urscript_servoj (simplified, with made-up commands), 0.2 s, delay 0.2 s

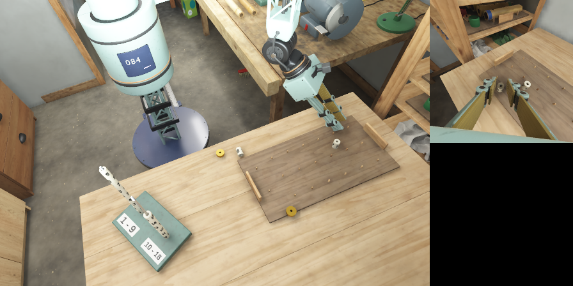R joints -42 62 119 1 -43 0, 664 576 50, 50 45 -74, 67 -74 0, 32. Torso joints 240. Camera 1100 46 805, -57 12 -81, 36 93 -12
servoj([-0.7402, 1.0831, 2.0806, 0.0099, -0.7566, -0.0052])
rq_move(208)
set_torso([0.240])

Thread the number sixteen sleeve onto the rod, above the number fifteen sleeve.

servoj([-0.7414, 1.0865, 2.0798, 0.0116, -0.7585, -0.0056])
